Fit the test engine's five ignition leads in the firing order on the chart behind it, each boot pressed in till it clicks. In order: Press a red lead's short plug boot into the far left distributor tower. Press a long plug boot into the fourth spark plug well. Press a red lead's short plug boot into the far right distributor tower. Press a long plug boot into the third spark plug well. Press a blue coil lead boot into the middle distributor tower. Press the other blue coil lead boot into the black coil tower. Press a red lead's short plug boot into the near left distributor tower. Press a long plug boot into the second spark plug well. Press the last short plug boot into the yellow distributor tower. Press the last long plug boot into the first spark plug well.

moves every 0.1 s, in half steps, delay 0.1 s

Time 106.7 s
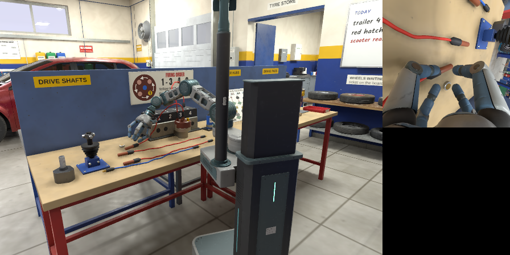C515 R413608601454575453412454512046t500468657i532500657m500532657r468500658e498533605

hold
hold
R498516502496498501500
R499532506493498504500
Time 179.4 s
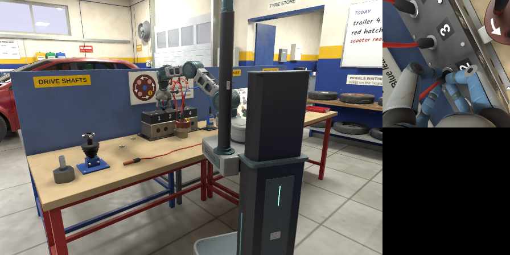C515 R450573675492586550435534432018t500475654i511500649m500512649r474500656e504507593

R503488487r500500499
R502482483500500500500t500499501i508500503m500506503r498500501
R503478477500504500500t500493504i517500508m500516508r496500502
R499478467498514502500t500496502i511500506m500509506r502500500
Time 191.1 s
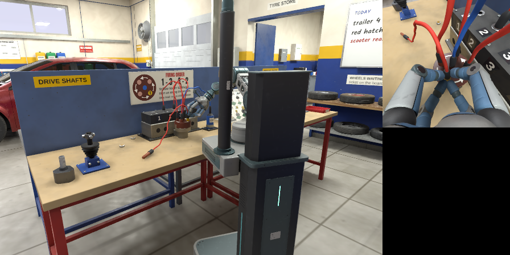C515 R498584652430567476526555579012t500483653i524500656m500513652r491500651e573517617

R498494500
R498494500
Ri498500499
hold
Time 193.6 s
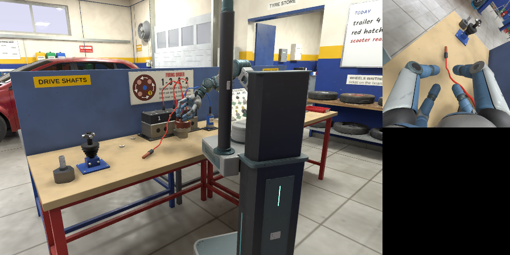C515 R483574599440563451437501578045t500468658i533500657m500532657r468500658e569506595

R414528427527448519500
R413534432527450519500
R412542436529450518500
R410550438529448518500
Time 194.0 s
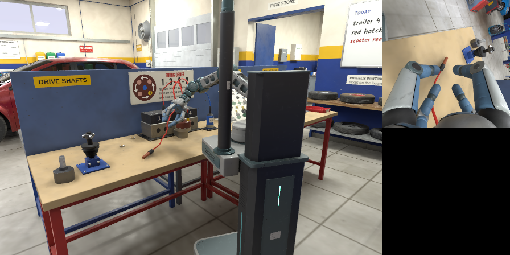C515 R466580583452567443414477546045t500468658i533500657m500532657r468500658e552511595

R412562444527448519500
R417574451527450519500e406564494
R432582462526456515500e416568492
R449580473523460513500
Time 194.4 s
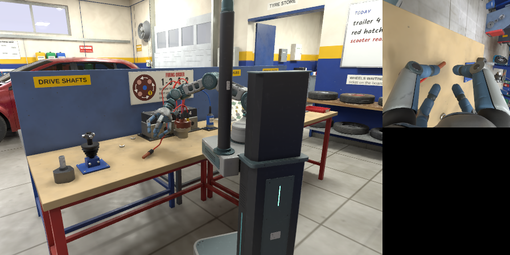C515 R448594572465573441408460505045t500468658i533500657m500532657r468500658e531522594

R468568487517472511500
R487552495510482506500
R498526498505492503500
R498508500502498502500
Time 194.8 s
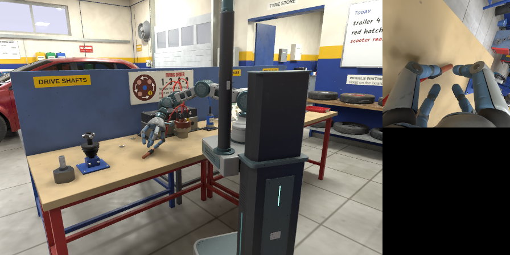C515 R442608569472577442412455483045t500468658i532500657m500532657r468500658e520533593

R500500500
hold
R500502500
R500512500
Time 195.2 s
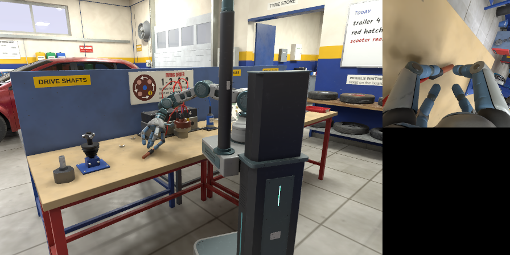C515 R442608569472577443412455482045t500468658i532500657m500532657r468500658e520534593

R502524502500502500500
R502530502
R502526500t500505500i495500500m500495500r505500500
R500516498
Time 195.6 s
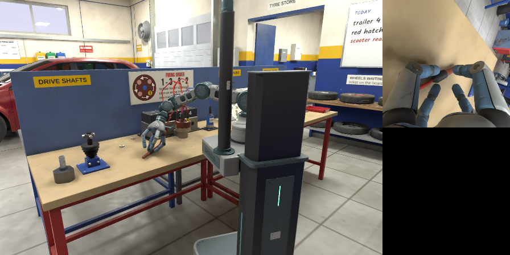C515 R442613569471577443412455483045t500468658i532500657m500532657r468500658e520536593

R500508498t500505500i495500500r505500500
R500504500t500505500i495500500m500495500r505500500
Rt500507497i489500496m500489496r512500496
Rt500521489i470500483m500470483r532500482
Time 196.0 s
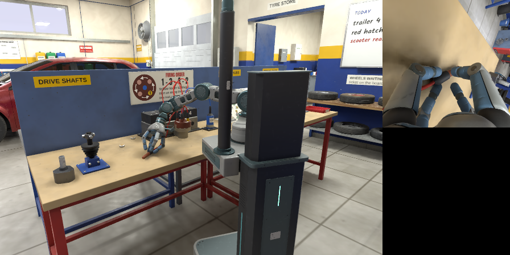C515 R442615569471577443412455483033t500474658i526500657m500526657r473500658e519537593

Rt500530481i458500469m500458469r545500467
Rt500525485i472500480m500472480r538500473
Rt500521488i484500489m500484489r535500477
Rt500520489i485500490m500485490r534500478
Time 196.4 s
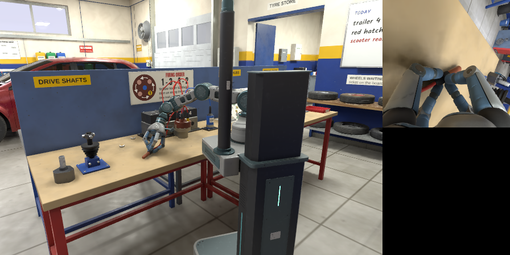C515 R442615569471577443412455483012t500477655i509500649m500509649r476500656e519537593

hold
R500492500m500485490r533500479
R500480500t500524486i480500485m500480485r538500473
R500470500t500530480i472500476m500473476r546500462
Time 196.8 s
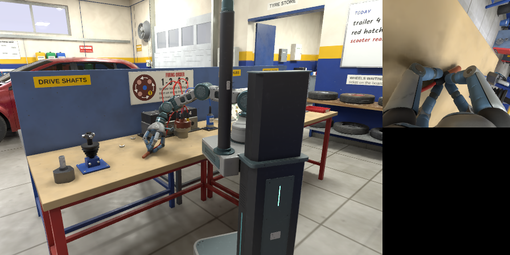C515 R442614569471577443412455483013t500477655i509500649m500509649r476500656e519537593

R500462500t500531480i471500475m500472475r547500461
R500456500t500531480m500472475e506478499
R500454500e506478499
R500470500e506486499
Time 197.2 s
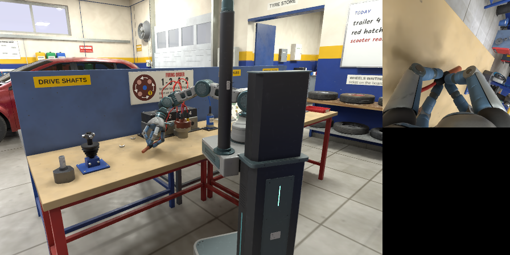C515 R442606569471577443412455483012t500478655i508500649m500508648r477500656e520532593

R500488500e504494499
Re502500500
hold
hold
R502498508508506500500
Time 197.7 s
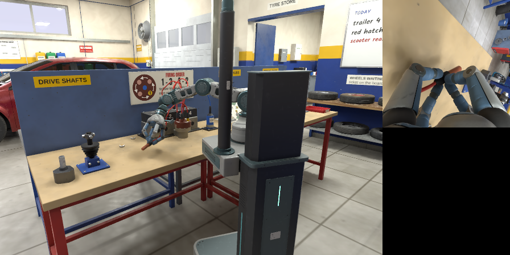C515 R442603569471577443412455483012t500478655i508500649m500508648r477500656e521531593

R504492516520512498500
R506482534532518497500
R500472553540520495500
R492450574548518495500
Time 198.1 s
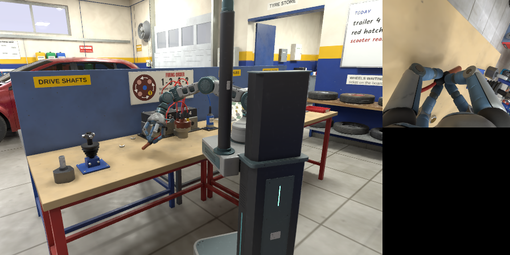C515 R443602573469584456410458484012t500478655i508500649m500508648r477500656e526527588

R482428584554514494500e514474452
R472412586554508494500e495486458
R468408583552502492500i472500475r547500460
R465408582550494493500
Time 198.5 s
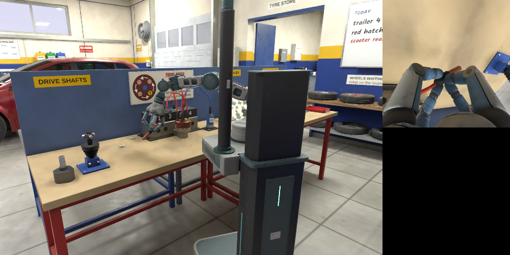C515 R439588591469595492407468480012t500478655i508500649m500508648r477500656e528521579

R467408581547488491500
R472412584545482490500
R473418590546478487500
R477426599548472487500
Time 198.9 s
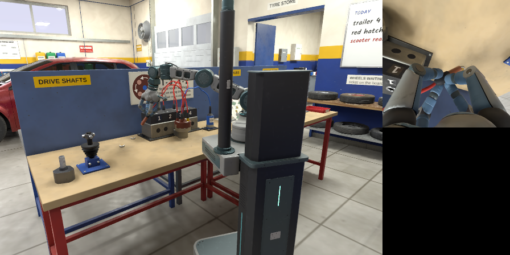C515 R433569609473594520409482464012t500478655i508500649m500508648r477500656e517515575

R485434604548468485500
R493450612546464484500
R500464617543458482500e483492522
R510484617541456481500
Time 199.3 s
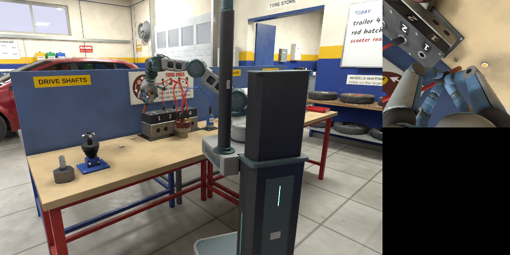C515 R429555631475587543419506441012t500478655i508500649m500508648r477500656e508504576

R517502611538456479500
R519518594534458480500
R517528574529462483500
R513528546520470487500
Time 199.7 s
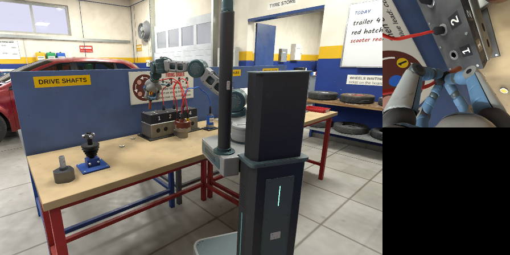C515 R432555654471578556444534425012t500478655i508500649m500508648r477500656e511505583

R508524525514480491500
R502516508507488496500
hold
hold
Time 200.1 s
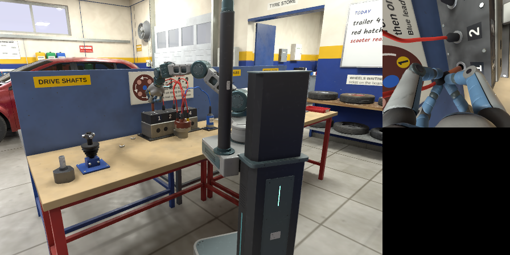C515 R434560661467573560459546421012t500478655i508500649m500508648r477500656e515506585

hold
R498500500502500500500
R500504500t500530481r547500459
R500510500502500500500
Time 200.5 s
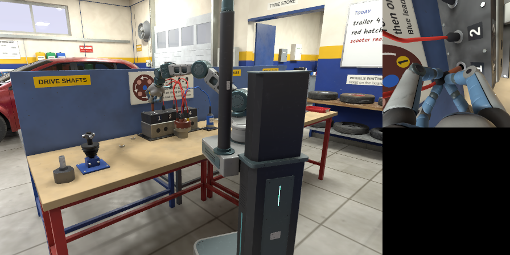C515 R434560661467573560459546421012t500478655i508500649m500508648r477500656e515506585

R500512500
R498510500
R500510500
R500510500
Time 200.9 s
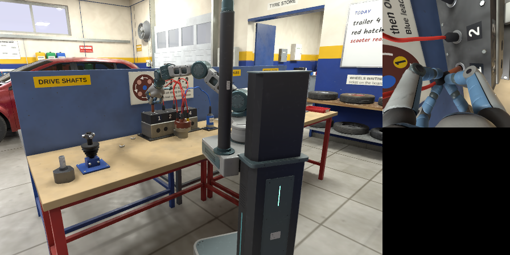C515 R434562661467573560459547422012t500478655i508500649m500508648r477500656e515507585

R500512500
R500512500
R500512500e500512502
R500510500
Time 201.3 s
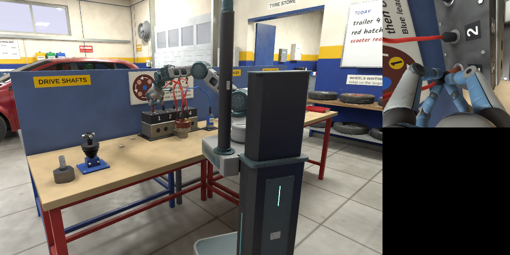C515 R434564661467573561459547422012t500478655i508500649m500508648r477500656e515508586

R500510500
R500510500
R500512500498500498500
R502510500493500495500
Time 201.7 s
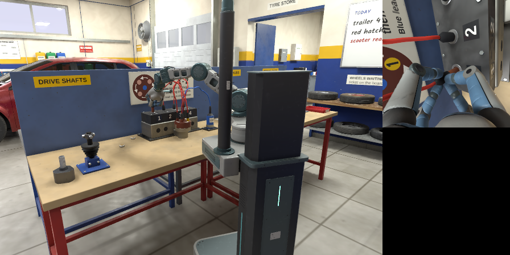C515 R434567661467573561459547422012t500478655i508500649m500508648r477500656e515509586

R500514500490500494500
R500516500490500494500
R502520500490500494500
R500516500490500494500
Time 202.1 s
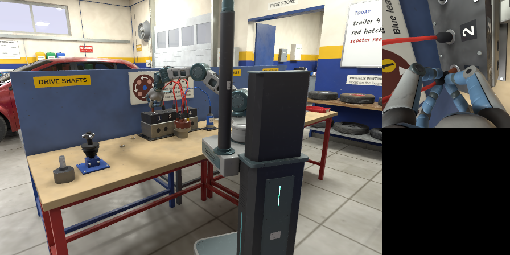C515 R434568661469576557460544420012t500477655i508500649m500508648r477500656e513510587

R502518500488500492500
R500522498488498492500
R502526498488500492500
R502530498488500492500r548501458
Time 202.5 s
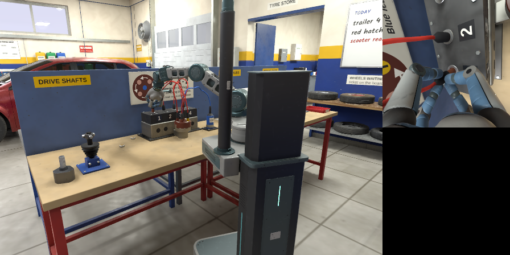C515 R434569661471580553461541417012t500477655i508500649m500508648r477500656e511511589

R502534498t500531479r547500461
R502538498
R503542497
R500538500
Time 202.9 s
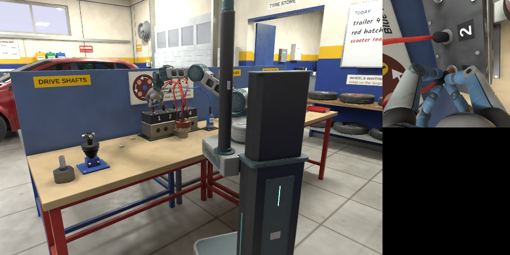C515 R434570661472582551462539416012t500478655i508500649m500508648r477500656e510511589

R502530498
R503528497
R502530498
R502530498
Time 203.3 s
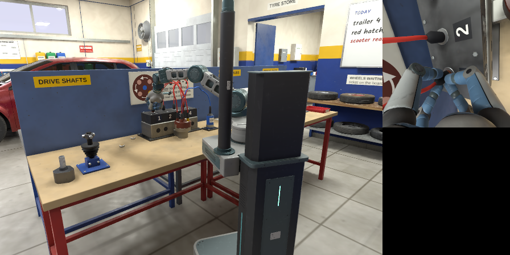C515 R434574661473582550462539416012t500478655i508500649m500508648r477500656e510513590

R503530497
R503532497
R502536498
R502540498
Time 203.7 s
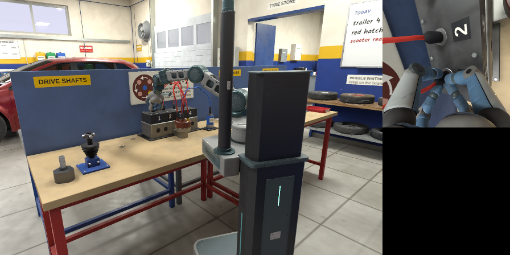C515 R434575661472581551462539416012t500478655i508500649m500508648r477500656e510513590

R502546498
R502550498
R497504503500500500500
hold
